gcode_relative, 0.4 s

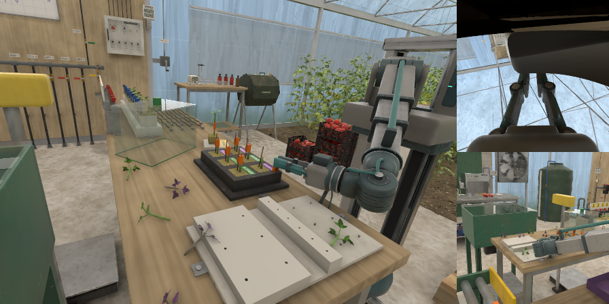R 679 99 934, 34 -94 -5, 94 34 0, 11. Camera 1099 542 1174, -46 -81 -35, -88 47 7

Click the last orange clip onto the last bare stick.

G91 G1 X0.0 Y-0.1 Z0.0 A0.0 B0.0 C0.0 S33.2
